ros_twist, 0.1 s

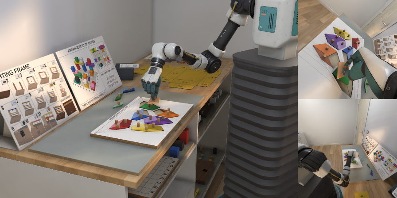R 478 -293 946, 0 0 -100, 91 41 0, 2, tips 16 34 124, 16 57 125, 7 45 63, -10 43 56, -22 41 51. Base. Camera 1580 1029 1567, -59 -73 -34, -78 63 0

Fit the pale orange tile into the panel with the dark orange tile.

twist: {linear: {x: 0.017, y: 0.049, z: 0.005}, angular: {x: -0.02, y: 0.12, z: 0.61}}
gripper: {position: 0.000}
thumb: {thumb_x: 0.000, thumb_y: 0.000, thumb_z: 0.000}
index: {index_x: 0.000, index_y: 0.000, index_z: 0.000}
middle: {middle_x: 0.000, middle_y: 0.000, middle_z: 0.000}
ring: {ring_x: 0.000, ring_y: 0.000, ring_z: 0.000}
little: {little_x: 0.000, little_y: 0.000, little_z: 0.000}
cmd_vel: {linear: {x: 0.000, y: 0.000}, angular: {z: 0.00}}
